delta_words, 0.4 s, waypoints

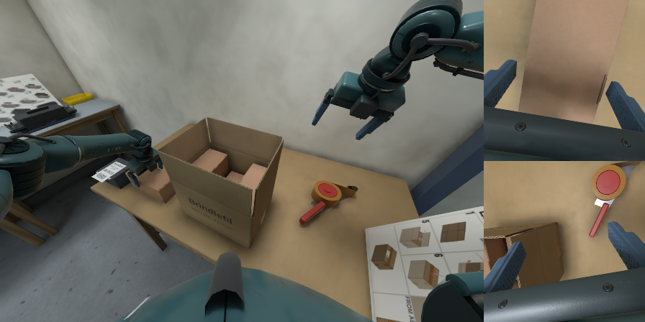R 242 202 362, -3 93 37, 92 17 -35, 100. L -402 506 489, -25 96 15, 47 -2 88, 110. Base. Head -4 41. Camera 598, 0 66 75, 100 0 0

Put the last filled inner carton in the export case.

L right 0 close 34 B500500500
